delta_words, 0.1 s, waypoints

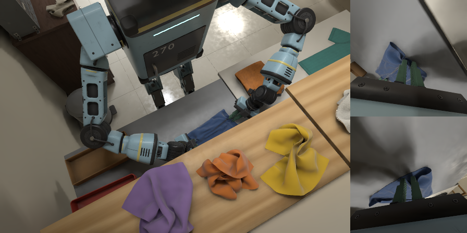R 33 1026 269, 41 83 38, -43 -19 88, 13. L 231 1025 398, -53 83 -17, 78 40 -49, 11. Base. Camera 1045, -5 93 37, 100 6 0

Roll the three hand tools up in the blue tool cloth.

R up 1 tipaway 0 open 4 L right 1 up 1 tipaway 0 open 5 B500500500
